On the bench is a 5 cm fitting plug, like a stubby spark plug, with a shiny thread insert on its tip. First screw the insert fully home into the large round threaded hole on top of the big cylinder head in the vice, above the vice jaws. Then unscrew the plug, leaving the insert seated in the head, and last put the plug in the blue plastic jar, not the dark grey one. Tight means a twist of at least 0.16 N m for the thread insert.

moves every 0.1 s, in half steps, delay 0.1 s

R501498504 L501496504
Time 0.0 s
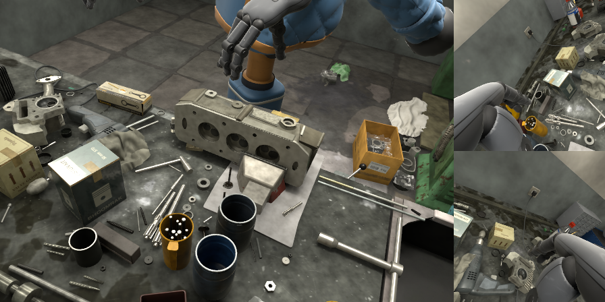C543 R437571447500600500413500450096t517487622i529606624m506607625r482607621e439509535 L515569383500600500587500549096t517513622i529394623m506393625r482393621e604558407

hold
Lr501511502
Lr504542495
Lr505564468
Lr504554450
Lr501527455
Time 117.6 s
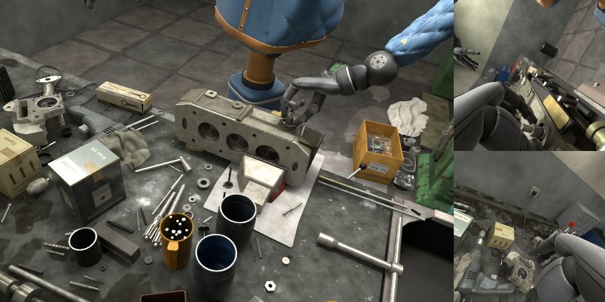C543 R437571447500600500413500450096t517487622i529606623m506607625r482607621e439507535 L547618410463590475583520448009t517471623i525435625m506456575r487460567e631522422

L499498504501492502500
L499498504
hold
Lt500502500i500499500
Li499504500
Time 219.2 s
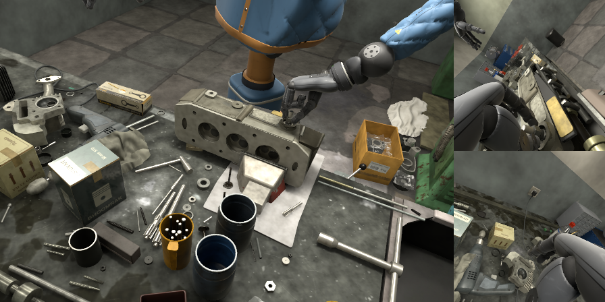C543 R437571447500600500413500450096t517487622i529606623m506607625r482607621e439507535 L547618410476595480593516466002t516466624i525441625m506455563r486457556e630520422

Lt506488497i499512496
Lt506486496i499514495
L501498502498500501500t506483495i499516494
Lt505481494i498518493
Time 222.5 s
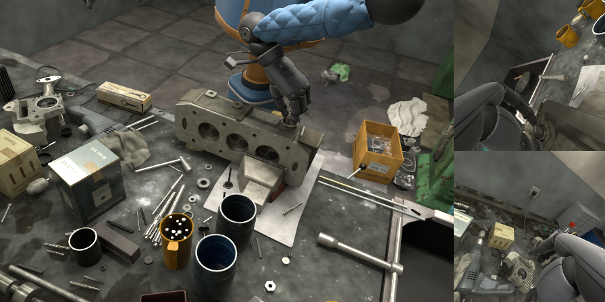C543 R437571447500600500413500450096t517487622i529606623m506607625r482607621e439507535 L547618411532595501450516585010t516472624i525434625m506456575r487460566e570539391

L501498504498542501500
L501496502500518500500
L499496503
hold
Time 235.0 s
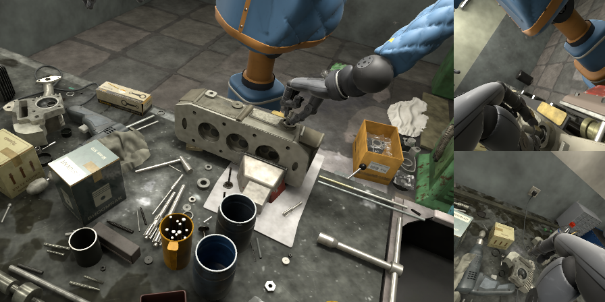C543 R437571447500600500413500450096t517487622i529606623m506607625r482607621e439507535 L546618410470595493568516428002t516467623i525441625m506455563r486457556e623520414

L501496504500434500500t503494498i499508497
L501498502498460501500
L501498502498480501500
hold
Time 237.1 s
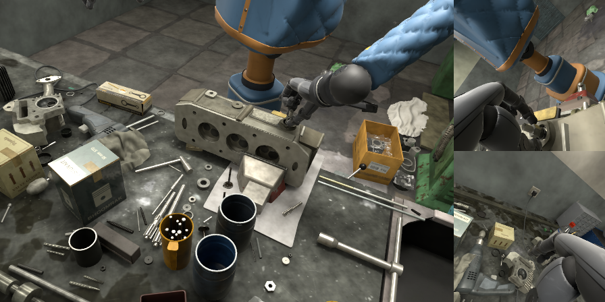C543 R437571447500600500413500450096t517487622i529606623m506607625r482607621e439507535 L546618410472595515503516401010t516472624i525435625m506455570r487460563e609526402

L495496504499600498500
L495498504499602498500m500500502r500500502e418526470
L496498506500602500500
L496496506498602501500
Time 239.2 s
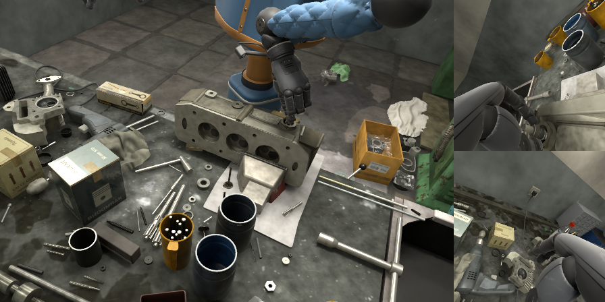C543 R437571447500600500413500450096t517487622i529606623m506607625r482607621e440507535 L547617411531595492475516596007t517471624i525437625m506456575r487460566e574540392

Lt500496500i500501499
L501498504t500497499i499506498
Lt501490497i499513496m500500498r500500498
Lt502486495i499518494m500500497r500500497
hold
Lt502485495i498518493m500500497r500500497
Lt503483494i499519492m500500497r500500497
Lm500500497
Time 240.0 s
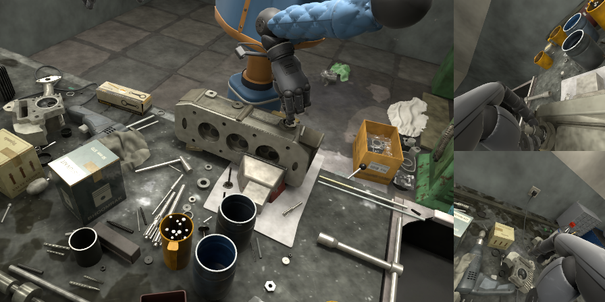C543 R437571447500600500413500450096t517487622i529606623m506607625r482607621e439507535 L547617411531595492475516595002t516467623i525441625m506456570r487459562e574540392

Lm500500497r500500497
L501496504500496500500m500500497
L501496504500494500500
L501496504500486500500t504484495m500500497r500499498
L501496504500474500500
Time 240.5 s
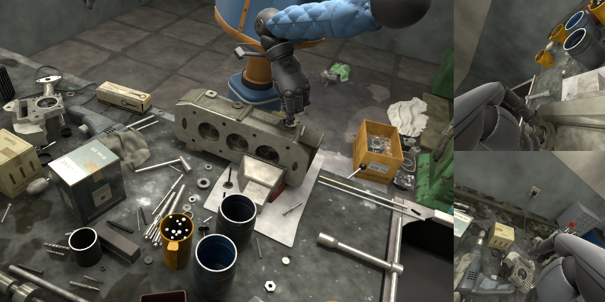C543 R437571447500600500413500450096t517487622i529606623m506607625r482607621e439507535 L547618411531595493472516595001t515466623i525441625m506456567r487459559e574540392

L501498504500458500500e485498499
L499496503500442500500m500499498r500499498
L499496503500428500500
L501498502500416500500
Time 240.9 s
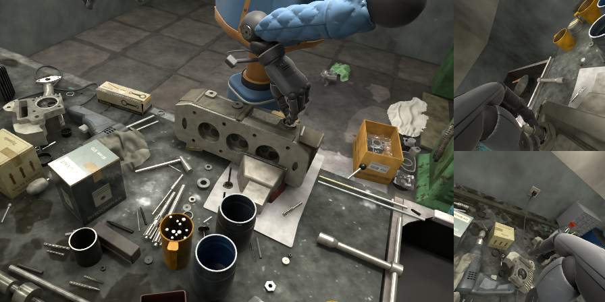C543 R437571447500600500413500450096t517487622i529606623m506607625r482607621e439507535 L547617411532595504440517578002t515466623i525441625m506456564r487458557e571540392

L501496502501408502500
L501496502501406502500
L501498502500406500500
L501496502500404500500e528484501
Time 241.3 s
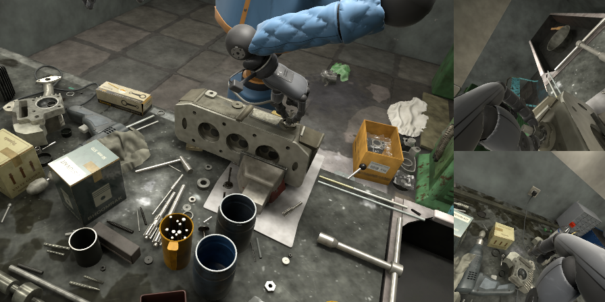C543 R437571447500600500413500450096t517487622i529606623m506607625r482607621e439507535 L546618411521595523404517521002t515466623i525441625m506455563r486458556e575539392

L501496502501404502500
L501498502501406502500
L501498502500406500500
L501496502500406500500
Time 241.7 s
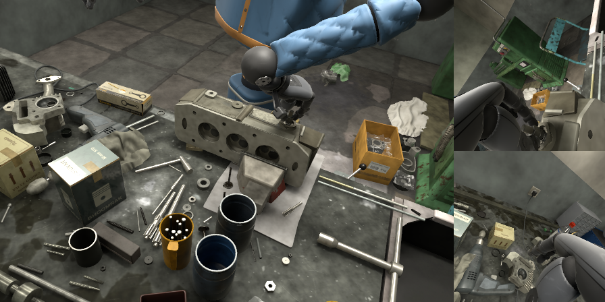C543 R438571447500600500413500450096t517487622i529606623m506607625r482607621e439507535 L546618410501595532414517452002t516466623i525441625m506455563r486458556e584536393

L501496502499406503500t505483494r500499500
L503498501499404503500
L503498501499404503500
L501496502500406500500
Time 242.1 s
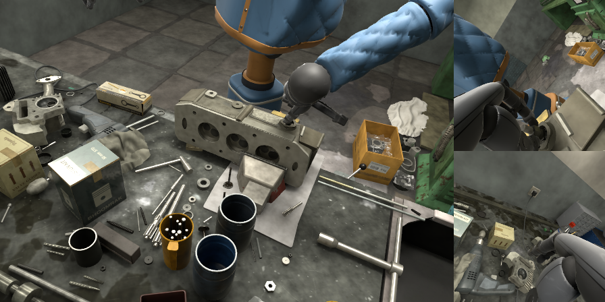C543 R437571447500600500413500450096t517487622i529606623m506607625r482607621e439507535 L546617410479595524468517407002t516466623i525441625m506455563r486457556e599531397

L501496504500406500500
L501498504499406503500e570468546
L503498503499408503500
L501496504498408501500t505489497i499514495
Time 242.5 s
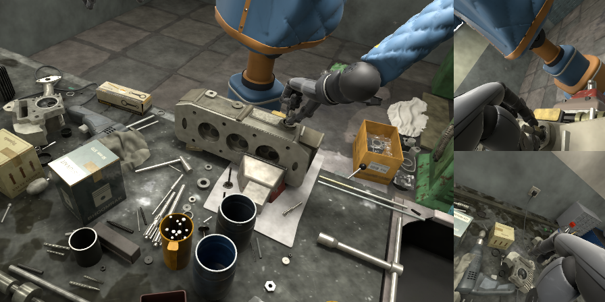C543 R437571447500600500413500450096t517487622i529606623m506607625r482607621e439507535 L546617410469595504538517409002t516467623i525441625m506455563r486457556e614523406

L501498504500406500500t504493499i499509497e556482555
L501498504498406501500t504493498
L503498503498422501500
L503498501500446500500
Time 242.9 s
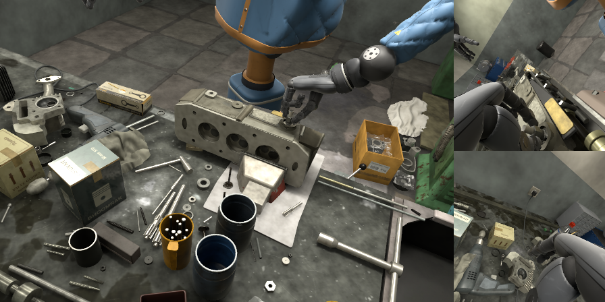C543 R437571447500600500413500450096t517487622i529606623m506607625r482607621e439507535 L546617410474595483588516456004t517468623i525441625m506455563r486457556e627519418

L503498501500470500500t504490497i499511496
L503498501498490501500t504488497i499513495
Lt504490498i499512496
Lt504489497i499513495
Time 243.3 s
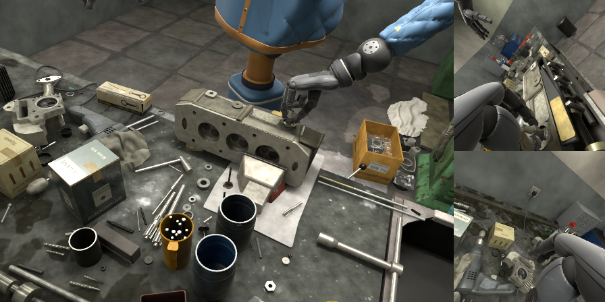C543 R437571447500600500413500450096t517487622i529606623m506607625r482607621e440507535 L547617410478595478595517474003t517467623i525440625m506455563r486457556e632520424

Lt504487496i499515494
Lt502494498i499508497
Lt500501500i500501500
L500498500498504501500i500499500
L500498500498508501500t500502500i500499500
L501498502500514500500t500502500i500498500
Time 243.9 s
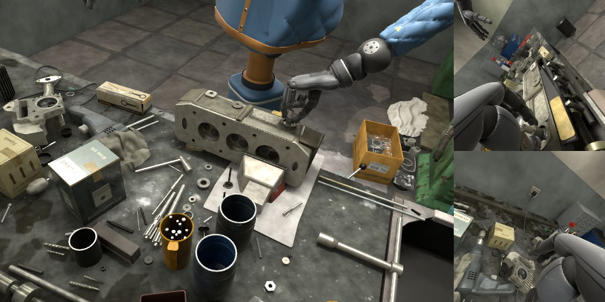C543 R437571447500600500413500450096t517487622i529606623m506607625r482607621e440507535 L547617410477595478595517473005t516468623i525439626m506455563r486457556e632521424

L501498502500524500500t500503500i500498500
L500498500500546500500t500503500i500497499
L500496500500576500500e452500446
L498498501500596500500i500498500m500501503r500501503
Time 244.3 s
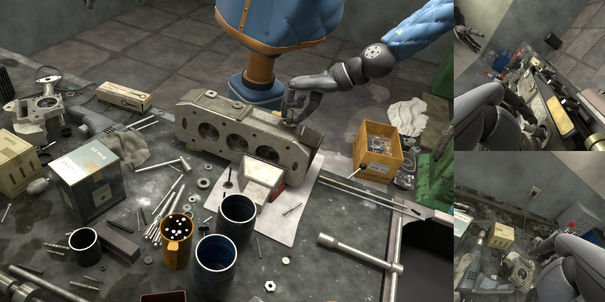C543 R437571447500600500413500450096t517487622i529606623m506607625r482607621e439507535 L547617409473595483587517453009t516471623i525436625m506455563r486457556e628519419

L497498499499600498500m500500506r500502506
L498498501499600498500m500499507r500503506
L499498503500600500500m500500506r500502507
L496496501500602500500m500500505
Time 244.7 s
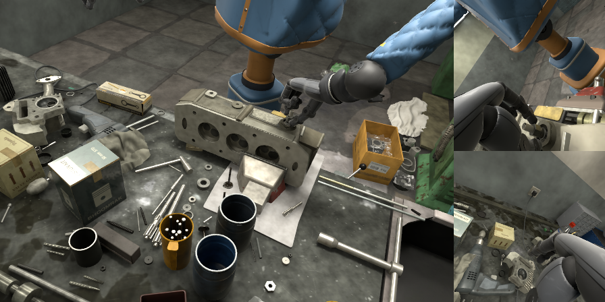C543 R437571447500600500413500450096t517487622i529606623m506607625r482607621e439507535 L546617409469595506531516406010t516472623i525434625m506455568r487459561e614523406

L496496501499602498500t500501500m500501504r500500504
L495498504499600498500
L495498504500600500500
L496498506498602501500m500500501e420526474
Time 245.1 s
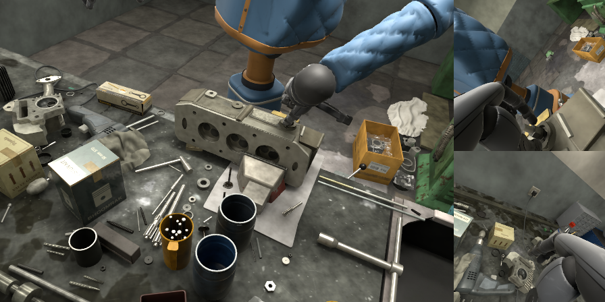C543 R437571447500600500413500450096t517487622i529606623m506607625r482607621e439507535 L546617410482595527457517411011t516472623i525434625m506456574r487460566e598532397

L496496506498602501500
L496496506498602501500
L499498509499602498500
L501498508499600498500
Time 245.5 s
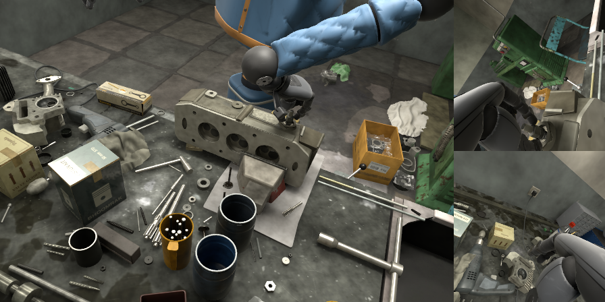C543 R437571447500600500413500450096t517487622i529606623m506607625r482607621e439507535 L546617410505595531407516468011t516473623i525434625m506456575r487460567e583537393

L500496506500600500500
L500496506500600500500e463506498
L501498508498600501500e465492495
L501498508498600501500e475492496
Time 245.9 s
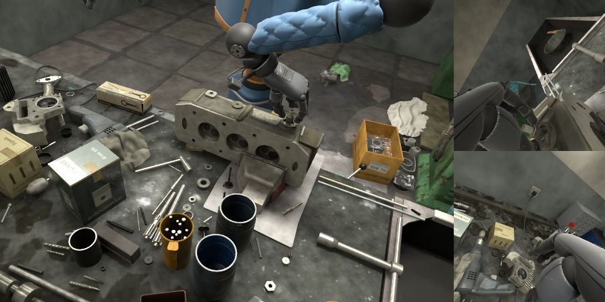C543 R437571447500600500413500450096t517487622i529606623m506607625r482607621e440507535 L546617411527595518411516543011t516473623i525434625m506456575r487460567e574539392

L502498506500600500500
L502498506500582500500
L503496503498554501500
L501496502499530503500
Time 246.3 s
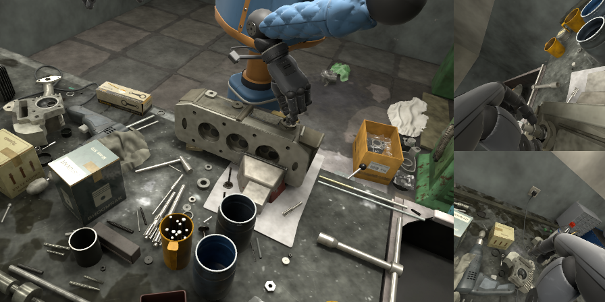C543 R437571447500600500413500450096t517487622i529606623m506607625r482607621e440507535 L547617411532595496463516591011t516473623i525434625m506456575r487460567e571539391

hold
hold
hold
hold
